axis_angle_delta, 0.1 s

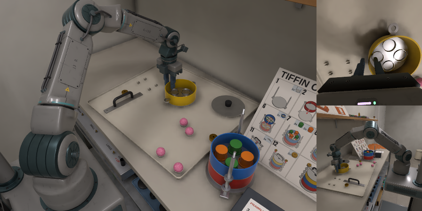R 618 205 45, 0 0 -100, 9 -100 0, 26. Base. Camera 55 -482 668, 45 62 -64, 79 -62 -5

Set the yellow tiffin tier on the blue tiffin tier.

position: -0.1 -0.1 0.0; gripper: 0.0
